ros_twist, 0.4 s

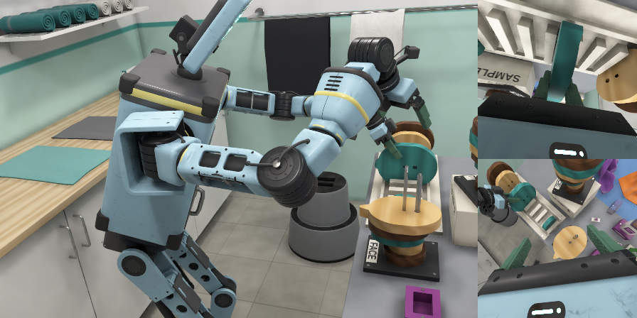R 612 -182 377, 44 37 -82, 64 -77 0, 110. L 698 176 117, 55 -16 -82, 27 96 0, 27. Base. Camera 340 -1202 765, -11 90 -42, 99 7 -10

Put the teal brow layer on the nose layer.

right_twist: {linear: {x: 0.000, y: 0.000, z: 0.000}, angular: {x: 0.00, y: 0.00, z: 0.00}}
right_gripper: {position: 0.110}
left_twist: {linear: {x: -0.002, y: -0.011, z: 0.088}, angular: {x: -0.04, y: 0.01, z: 0.00}}
left_gripper: {position: 0.000}
cmd_vel: {linear: {x: 0.000, y: 0.000}, angular: {z: 0.000}}
